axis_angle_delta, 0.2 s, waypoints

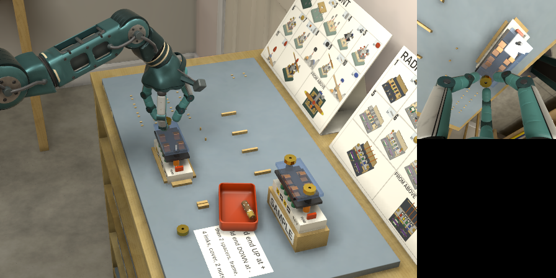R 544 -91 940, 0 0 -100, -94 33 0, 31, tips 0 -24 152, 20 12 152, -21 12 152. Base. Camera -174 -954 1737, 56 57 -61, 72 -69 2

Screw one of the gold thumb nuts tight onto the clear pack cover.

position: 0.0 0.0 -0.1; rotation: 0.00 0.00 -1.00 1.5; gripper: 1.5; thumb: 0.0 0.9 0.0; index: -0.7 -0.4 0.0; middle: 0.8 -0.4 0.0
base: 0.0 0.0 0.0
